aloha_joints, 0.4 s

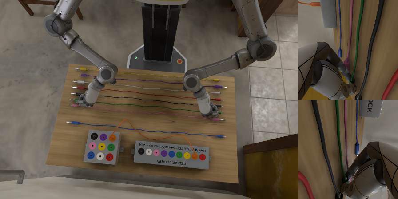R joints 22 45 -66 103 -19 -97 48, 532 -375 12, 2 -82 -57, 100 3 0, 2, tips 16 37 134, 17 63 134, 7 48 74, -11 44 66. L joints 31 44 -79 105 -12 -105 57, 528 338 12, 0 82 -57, -100 0 0, 0, tips 17 -39 133, 17 -62 134, 7 -49 69, -11 -46 62. Torso joints 831. Base. Camera 829 27 1045, -31 -4 -95, -10 99 -1
[0.542, 0.775, -1.380, 1.828, -0.205, -1.830, 0.995, 0.00, 0.017, -0.039, 0.133, 0.017, -0.062, 0.134, 0.007, -0.049, 0.069, -0.011, -0.046, 0.062, 0.379, 0.788, -1.158, 1.805, -0.338, -1.690, 0.830, 0.02, 0.016, 0.037, 0.134, 0.017, 0.063, 0.134, 0.007, 0.048, 0.074, -0.011, 0.044, 0.066, 0.831, 0.000, 0.000, 0.000]

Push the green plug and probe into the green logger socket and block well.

[0.563, 0.805, -1.309, 1.955, -0.135, -1.857, 0.995, 0.00, 0.018, -0.049, 0.130, 0.019, -0.052, 0.131, 0.007, -0.049, 0.068, -0.011, -0.046, 0.061, 0.397, 0.814, -1.093, 1.939, -0.253, -1.731, 0.817, 0.00, 0.016, 0.044, 0.132, 0.018, 0.059, 0.133, 0.007, 0.048, 0.069, -0.011, 0.046, 0.062, 0.832, 0.000, 0.000, 0.000]
